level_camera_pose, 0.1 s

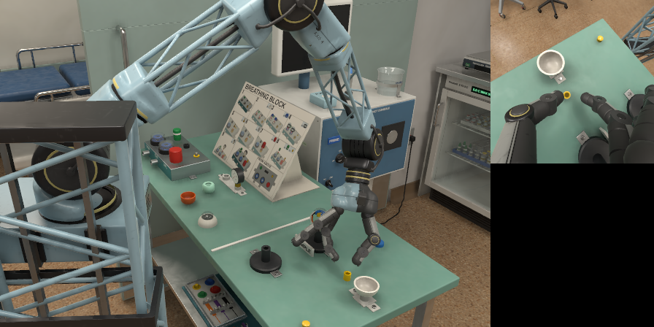R 249 723 951, -16 85 -50, -98 -9 17, 30, tips 0 -28 176, 30 125 157, 0 26 178, -30 125 157. Base. Camera 790, 0 45 89, 100 0 0
R562681488484585450402491517030t500500500i500500500m500500500r500500500 B500500500

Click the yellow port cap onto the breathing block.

R564684487484584448402492517031m500501500
